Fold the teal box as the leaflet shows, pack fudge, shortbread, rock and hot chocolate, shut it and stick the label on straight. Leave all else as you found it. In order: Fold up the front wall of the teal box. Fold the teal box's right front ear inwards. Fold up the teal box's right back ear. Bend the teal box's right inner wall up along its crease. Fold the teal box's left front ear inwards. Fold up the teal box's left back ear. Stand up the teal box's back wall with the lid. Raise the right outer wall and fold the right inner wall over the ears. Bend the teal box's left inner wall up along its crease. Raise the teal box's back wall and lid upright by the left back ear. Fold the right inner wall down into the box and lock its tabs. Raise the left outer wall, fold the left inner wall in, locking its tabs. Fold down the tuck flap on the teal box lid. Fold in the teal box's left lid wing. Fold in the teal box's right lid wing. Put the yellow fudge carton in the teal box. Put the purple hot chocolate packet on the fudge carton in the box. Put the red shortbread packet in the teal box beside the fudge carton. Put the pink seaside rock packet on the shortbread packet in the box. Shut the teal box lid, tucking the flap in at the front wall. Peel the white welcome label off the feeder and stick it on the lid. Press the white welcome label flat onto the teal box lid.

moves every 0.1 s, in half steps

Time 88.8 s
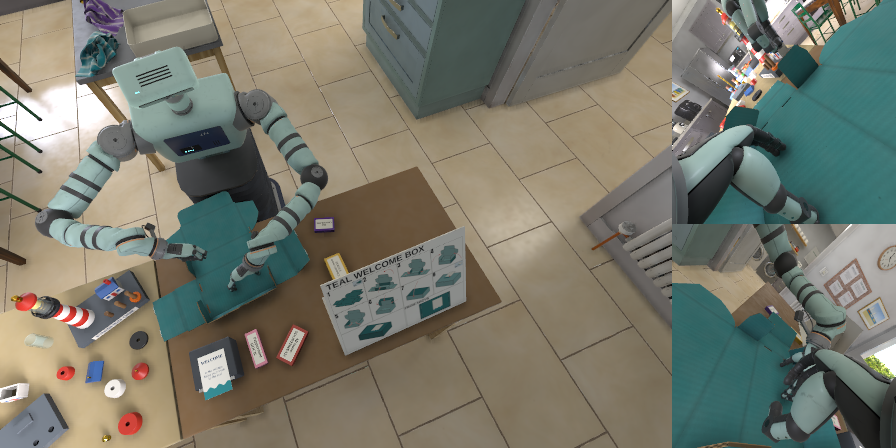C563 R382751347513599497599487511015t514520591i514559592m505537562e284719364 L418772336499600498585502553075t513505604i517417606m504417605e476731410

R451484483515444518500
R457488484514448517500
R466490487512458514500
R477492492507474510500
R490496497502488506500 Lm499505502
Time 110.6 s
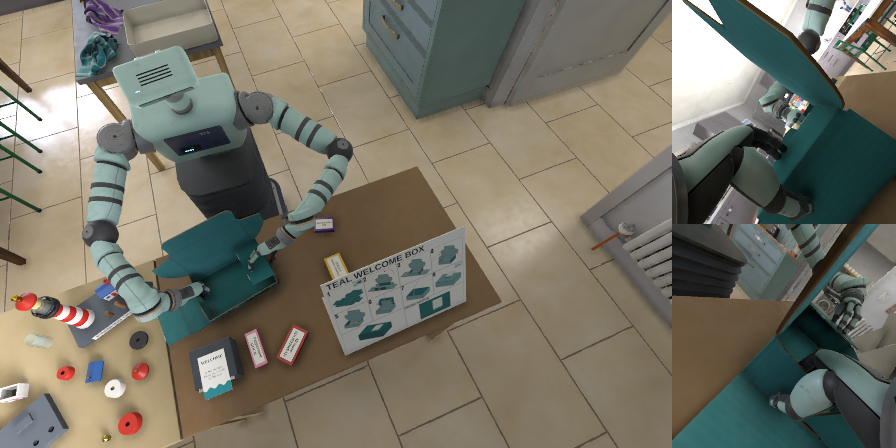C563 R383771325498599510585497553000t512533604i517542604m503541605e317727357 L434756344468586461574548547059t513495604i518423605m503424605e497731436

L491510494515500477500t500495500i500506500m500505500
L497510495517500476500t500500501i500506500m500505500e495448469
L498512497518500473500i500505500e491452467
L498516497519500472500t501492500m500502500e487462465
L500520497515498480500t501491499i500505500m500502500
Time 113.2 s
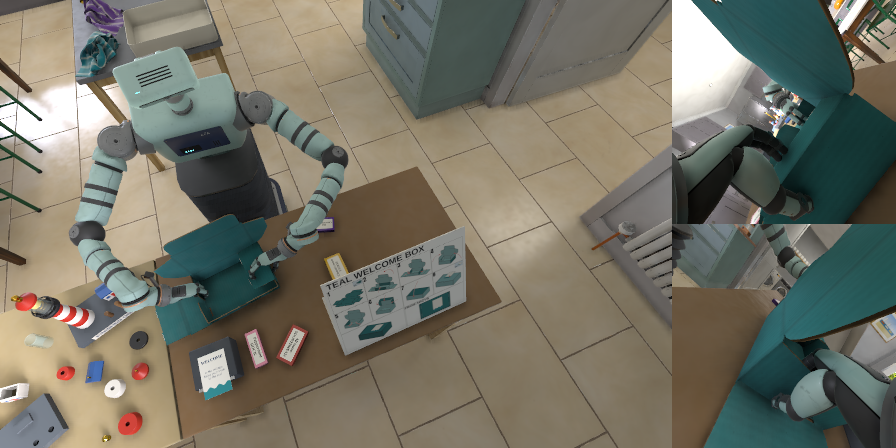C563 R383771324519598508595479523000t510534603i517542604m503545606e300733362 L436757338469589468582542539056t513495604i518426605m504427605e493729428

R499502496 L502504499506490491500m500502500
L501502492i500506500m500503500
R503504498 L504500485502504499500t502493500i499506500m500503500
R503504498500504500500t510534478m501481488 L506500481500508500500t501495500i499504500
R502504496 L505500482500508500500t500497500i499503500m500501500
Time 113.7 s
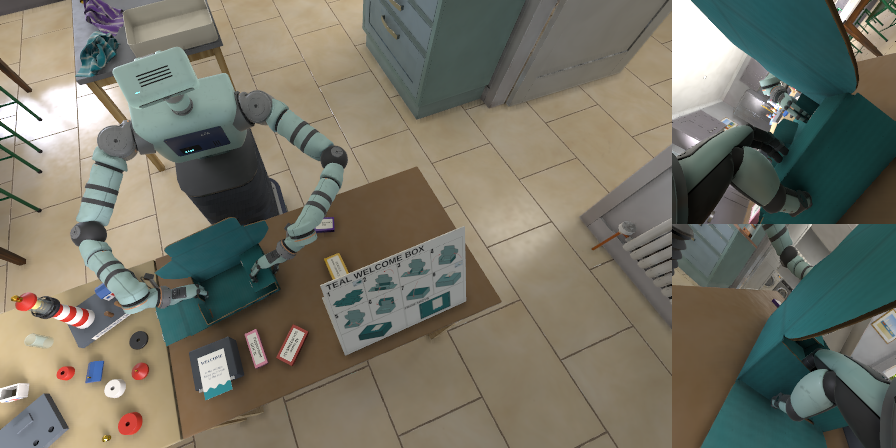C563 R384771323519598508595479523000t511534603i517542604m504544606e301733362 L438757335474592470583537542050t514492604i518429605m504429605e492727425

L502500486500506500500i500502500
L501500492t500498500i500501500
hold
Lt499499500
hold
R500504500
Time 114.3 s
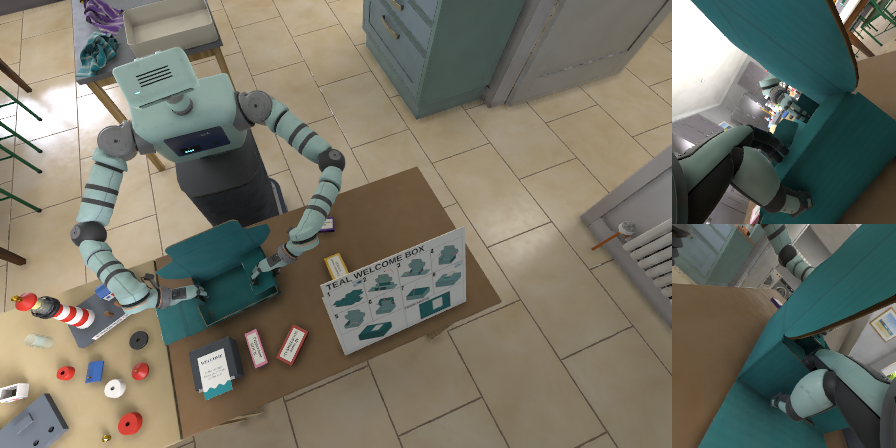C563 R384771323520598508595479522000t511534603i517542604m504544606e301733362 L438757333473592470584537540051t514493604i518429605m504429605e490728423

R502502496 L501500494
R504502488 L504500488500498497500t499499500
R507502478 L508500477i500501500
R512502472 L513500469
R516502467 L515500462
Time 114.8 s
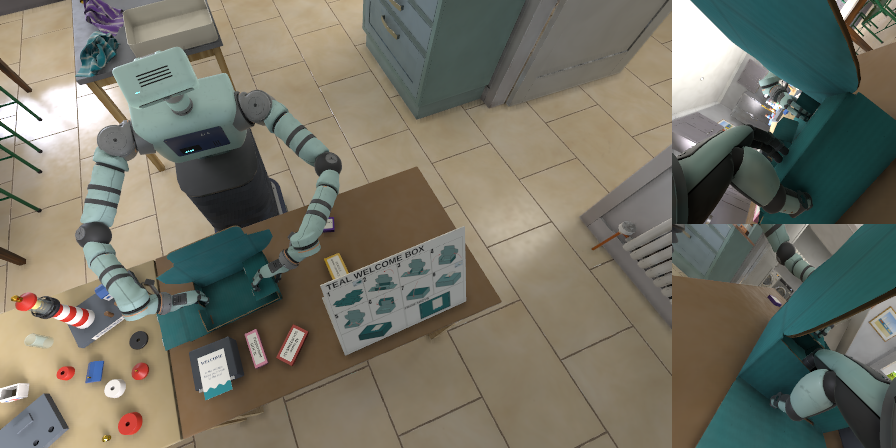C563 R386771318519598508595479522000t512534603i517542604m504544606e306732360 L440757328474592470584536541051t513493604i518429605m504429605e487727420

R517502461 L517500458500502500500
R516502464500502500500 L516500460t500499500
R514502468 L513500464
R512502475 L510500473499500498500
R508502484 L506500481499502498500
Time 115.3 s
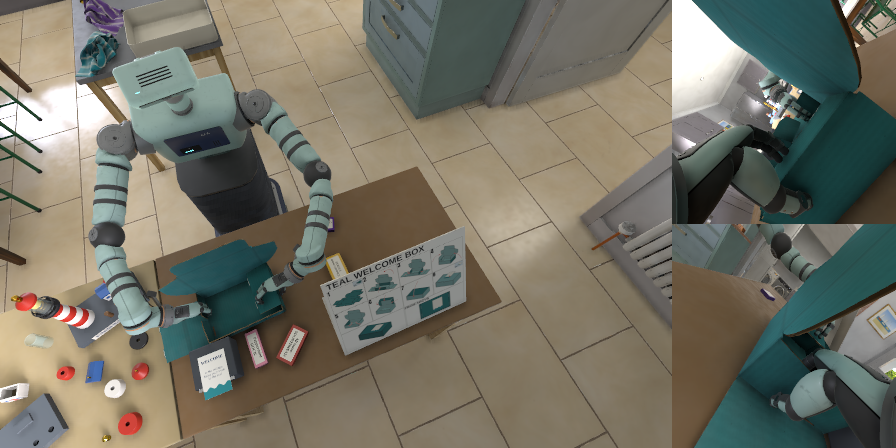C563 R389771309520598509595479522000t512534603i517542604m504544606e319730358 L444758319474592471584537539052t514493604i518429605m504429605e479727411

R503502493
hold
hold
R502502499 L500502500504498492500
L500506500507500483500t500492500i499504500m500502500
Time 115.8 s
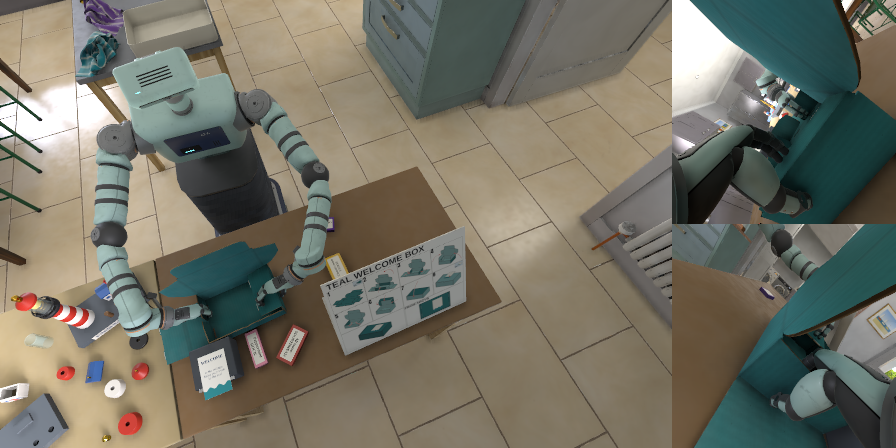C563 R390771308520598508595479522000t512534603i517542604m504544606e322729358 L445758317478594473586532540051t513493604i518429605m504429605e477726409

R500502500 L498508501509500479500e488474484
L497508502511500478500t500492500i500505500m500503500
Rt509534478m501481487 L497512502512500475500i500505500
L498516501513500474500t500494500i500505500m500503500
L500516500513500476500t501494500i500505500m500503500
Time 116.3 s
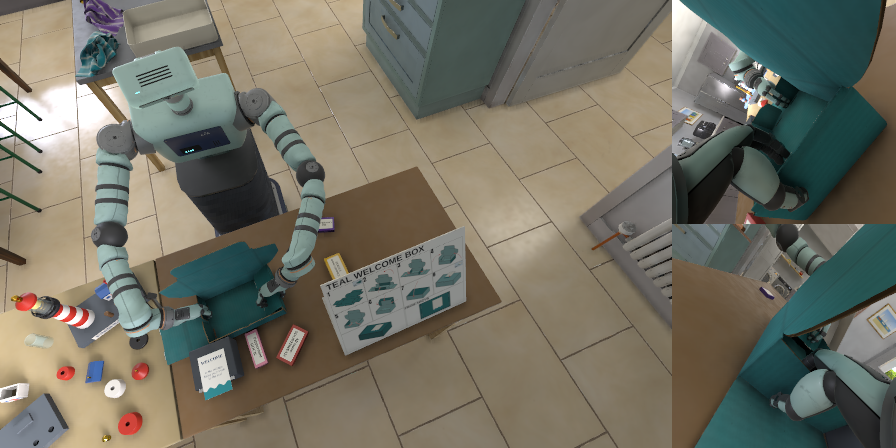C563 R390771308520598508595479522000t512534603i517542604m504544606e322729358 L445761318498598482590510541041t513487605i517434605m504433605e474719405

L501514502508500480500t501493500i500504500m500503500
L502514503506500484500t501492499i500504500m500504500
L505514504506500488500t500491498i500505499m500504499
L505514504506500488500t500491498i500506499m500505499
L505514504505500489500t501491498i500506499m500504499
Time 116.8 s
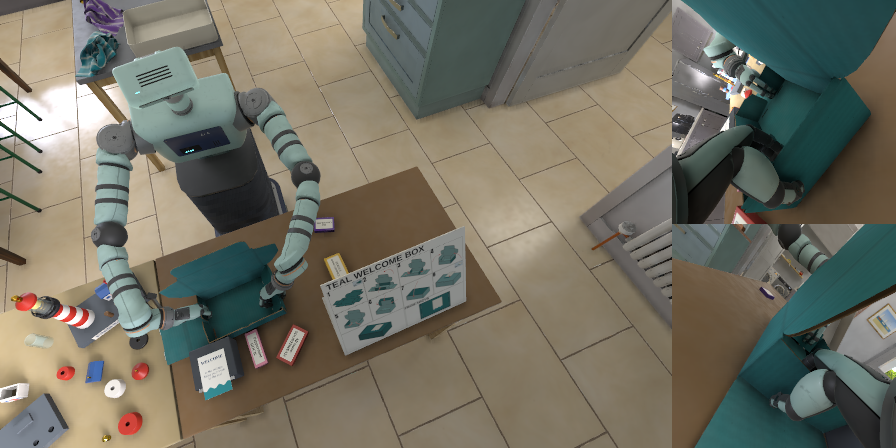C563 R390771308520598508595479522000t512534603i517542604m503543606e322729358 L447765318513598489591493541026t513479603i517441604m504439604e471717403

L505514507503500493500t501491499i500506500m500504500
L506514505t501491499i500506500m500503500
L509514506497500507500t501490498i500507499m500503500
L509512506493500515500t502490497i500509498m500504499
L512514506492500520500t502490498m500504499
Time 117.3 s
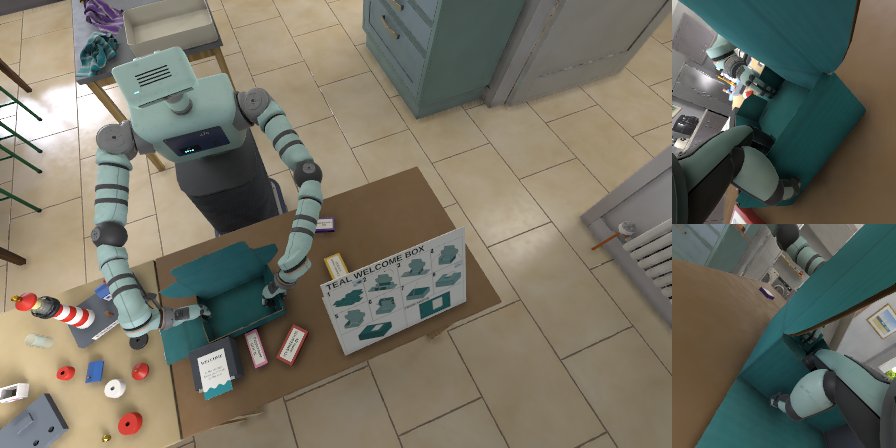C563 R390771308520598508595479522000t512534603i517542604m503543606e322729358 L448766319508599486591499542019t512474603i517443605m504442605e473718404

L512514506491500521500t502490498i500510498m500504499
L511510505489500522500i500511497m500505498
L509506506491500521500t502491497i500512497m500506498
L505502504494500516500t502491497i500513496
L504498502t502491497i499514495m500507497
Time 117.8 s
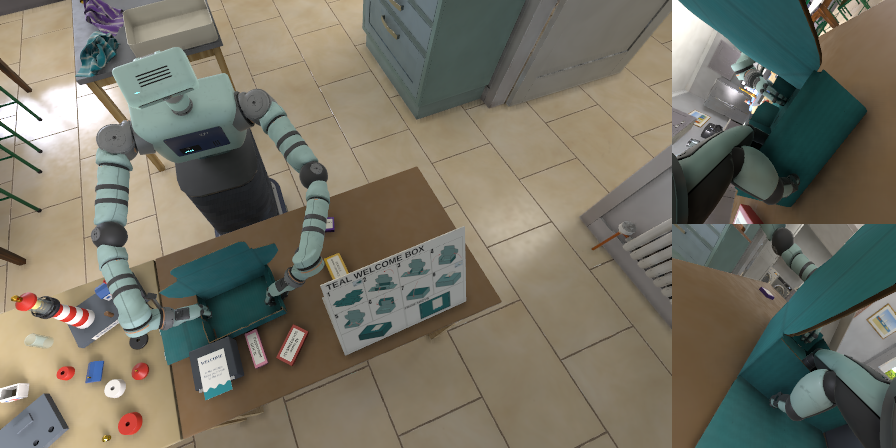C563 R390771308520598508595479522000t512534603i517542604m503543606e322729358 L449767319491597479590517541016t513471602i518443605m504442605e476724408

L502496503t502488497i499517495m500510497
L502494503
L502494503t503486495i500518494m500510496
Lt503483494i500519493m500511496
hold
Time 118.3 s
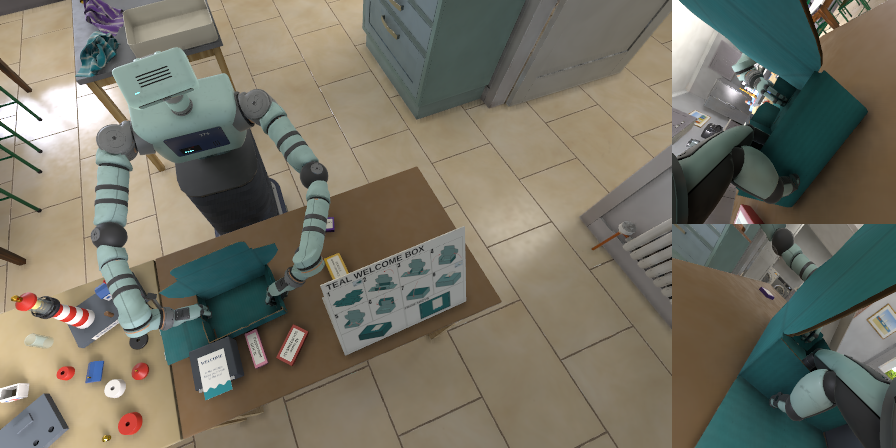C563 R390771308520598508595479522000t512534603i517542604m503543606e322729358 L449766319491597479590517541014t513471603i519444605m503444605e477724408

Lt503481493i498520492m501512495
hold
L502496503t503480492i499521492
L502494503t504479491m500512494
L501490502t504478490i500522491m500513494
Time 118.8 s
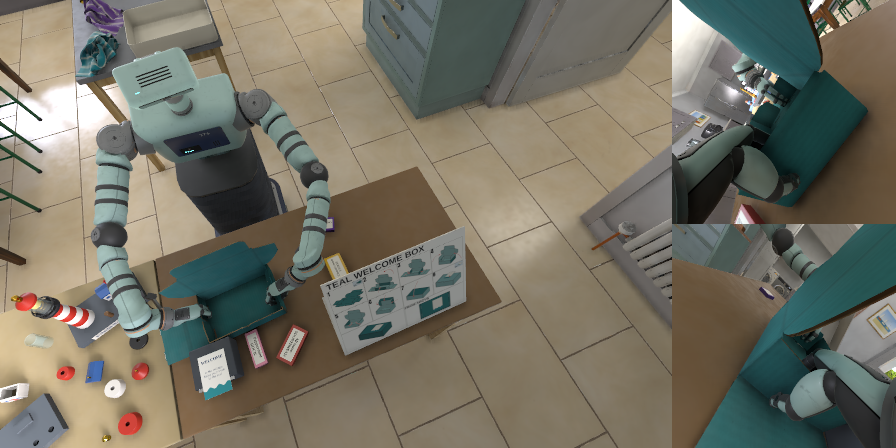C563 R390771308520598508595479522000t512534603i517542604m503543606e322729358 L449766319491597479590517541013t513470603i520445605m504445605e477724408

L501490502
Rt509534479 L501490504t503476489i495522490
L501492504
Lt502474488i492523490m500512494
Lt502474487i492523489
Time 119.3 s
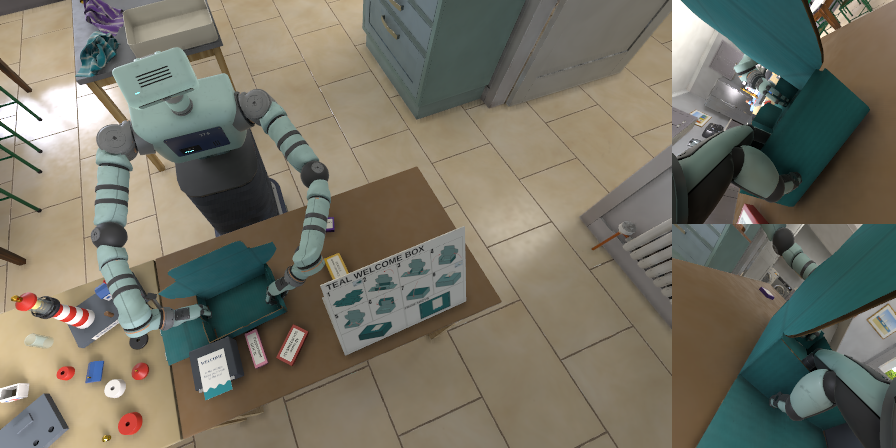C563 R390771308520598508595479522000t512534603i517542604m503543606e322729358 L449765319491597479589517541012t515471603i523446605m504446605e477723408

Lt502473486i494524488m500513493
hold
Lt503472485i496525487m500514493
L498498501
L497498500
